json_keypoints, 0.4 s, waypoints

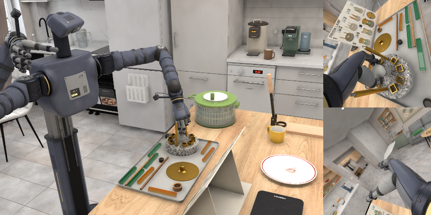R 517 -381 647, 95 29 -13, 30 -95 5, 96, tips 15 -12 123, 21 106 124, 4 106 125, -13 107 122, -28 104 102. L 528 278 104, 10 10 -99, -72 69 0, 36, tips 16 -20 124, 24 -71 125, 6 -72 125, -10 -42 56, -22 -41 51. Camera 1409 -892 866, -60 70 -40, 77 63 -6
{"right": {"points": [403.6, -416.1, 662.7, 499.8, -325.7, 644.1, 534.7, -436.2, 649.5], "thumb": [14.9, -12.0, 123.1], "index": [21.1, 105.6, 124.2], "middle": [3.9, 106.3, 125.3], "ring": [-12.5, 106.7, 121.6], "little": [-28.2, 104.4, 102.2]}, "left": {"points": [515.9, 266.2, 223.3, 507.2, 297.7, 104.4, 547.8, 258.4, 104.5], "thumb": [16.1, -19.9, 124.3], "index": [24.0, -70.9, 125.5], "middle": [6.1, -71.9, 125.1], "ring": [-9.8, -42.4, 56.1], "little": [-22.0, -41.5, 50.7]}}

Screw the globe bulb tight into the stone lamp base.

{"right": {"points": [403.5, -415.9, 662.8, 499.7, -325.5, 644.1, 534.6, -436.0, 649.5]}, "left": {"points": [520.8, 263.9, 223.8, 498.1, 292.2, 105.0, 556.2, 264.9, 104.7], "thumb": [16.3, -15.6, 124.5], "index": [23.4, -75.9, 125.7], "middle": [6.3, -76.9, 125.5], "ring": [-9.9, -42.6, 55.9], "little": [-21.6, -41.5, 50.7]}}
